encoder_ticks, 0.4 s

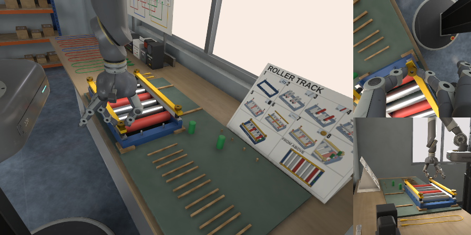R joints 9 32 44 143 -69 29 -86, 326 177 945, 0 0 -100, -98 19 0, 19, tips 0 -23 176, 30 111 168, 0 20 178, -30 110 168. Torso joints 871. Base. Camera 341 -391 1363, 24 78 -58, 97 -24 8
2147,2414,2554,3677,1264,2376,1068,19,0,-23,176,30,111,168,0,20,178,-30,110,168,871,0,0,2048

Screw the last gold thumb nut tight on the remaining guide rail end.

2064,2378,2463,3674,1380,2327,1551,5,0,-10,171,30,99,175,0,-1,169,-30,97,175,871,0,0,2048
